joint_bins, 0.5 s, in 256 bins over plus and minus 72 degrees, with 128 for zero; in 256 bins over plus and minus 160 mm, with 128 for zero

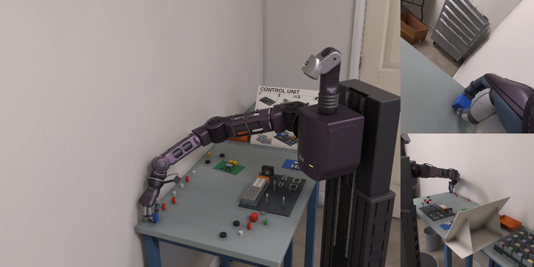R joints 75 39 -96 50 118 -41 -46, 632 -244 23, 0 0 -100, 76 65 0, 18, tips 13 22 104, 20 53 105, 5 53 105, -8 34 54, -18 33 48. Torso joints 649. Base. Camera 895 1157 992, -29 -86 -41, -94 34 -5

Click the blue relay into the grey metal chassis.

137 149 128 168 130 112 110 10 128 128 128 128 127 128 128 127 129 128 128 126 128 128 126 128 128 128 128
